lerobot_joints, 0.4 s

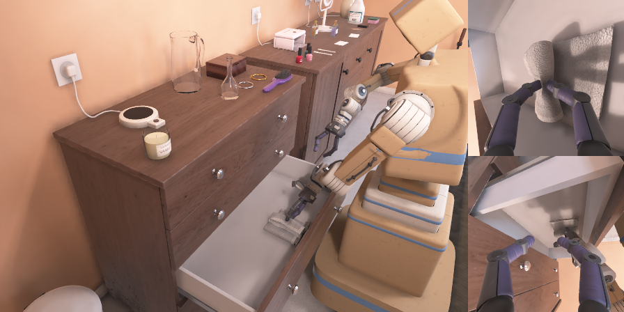R joints 65 48 -88 117 -34 -23 -24, 384 -107 217, 24 60 -77, -93 38 0, 38, tips 0 -28 146, 0 27 147. L joints 39 0 -86 56 4 -98 151, 379 200 57, 29 67 -69, -5 -71 -71, 4, tips 0 8 146, 0 -13 148. Torso joints 214. Camera 28 1172 1020, 45 -70 -55, -84 -54 1
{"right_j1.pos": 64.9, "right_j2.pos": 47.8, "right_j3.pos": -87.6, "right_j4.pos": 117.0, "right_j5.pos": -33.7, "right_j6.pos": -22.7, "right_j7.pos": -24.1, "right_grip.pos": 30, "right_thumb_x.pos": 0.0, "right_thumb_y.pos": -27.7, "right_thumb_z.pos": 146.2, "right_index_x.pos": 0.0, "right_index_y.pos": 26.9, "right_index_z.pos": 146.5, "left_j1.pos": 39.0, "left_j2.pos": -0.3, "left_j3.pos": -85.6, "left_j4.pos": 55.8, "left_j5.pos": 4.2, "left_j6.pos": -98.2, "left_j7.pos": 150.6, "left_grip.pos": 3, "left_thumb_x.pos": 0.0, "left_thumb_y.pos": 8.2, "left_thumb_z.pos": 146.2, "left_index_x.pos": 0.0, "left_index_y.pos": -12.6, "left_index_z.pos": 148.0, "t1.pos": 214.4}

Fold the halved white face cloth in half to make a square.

{"right_j1.pos": 64.9, "right_j2.pos": 47.8, "right_j3.pos": -87.6, "right_j4.pos": 117.0, "right_j5.pos": -33.7, "right_j6.pos": -22.6, "right_j7.pos": -24.1, "right_grip.pos": 30, "right_thumb_x.pos": 0.0, "right_thumb_y.pos": -27.8, "right_thumb_z.pos": 146.4, "right_index_x.pos": 0.0, "right_index_y.pos": 27.2, "right_index_z.pos": 146.6, "left_j1.pos": 39.0, "left_j2.pos": -1.2, "left_j3.pos": -85.5, "left_j4.pos": 54.5, "left_j5.pos": 4.2, "left_j6.pos": -97.7, "left_j7.pos": 150.5, "left_grip.pos": 0, "left_thumb_x.pos": 0.0, "left_thumb_y.pos": 0.0, "left_thumb_z.pos": 142.8, "left_index_x.pos": 0.0, "left_index_y.pos": 3.6, "left_index_z.pos": 141.0, "t1.pos": 214.4}
